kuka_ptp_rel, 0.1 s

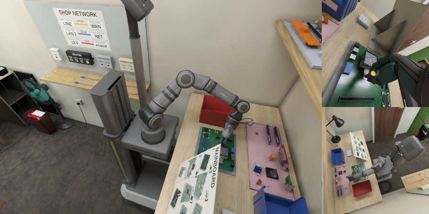R joints -54 45 -51 88 3 82 122, 458 44 71, 0 0 -100, -44 -90 0, 13, tips 13 26 105, 21 51 106, 4 52 105. Torso joints 534. Base. Camera 313 -545 839, -25 68 -69, 95 32 -3

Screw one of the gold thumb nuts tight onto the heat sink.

PTP_REL {A1 -3.28, A2 -4.40, A3 -0.63, A4 5.97, A5 -5.45, A6 -7.96, A7 -5.38}
GRIP(18.3)
SET_thumb({thumb_x 0.0, thumb_y -1.9, thumb_z 0.0})
SET_index({index_x 0.0, index_y 1.1, index_z -0.1})
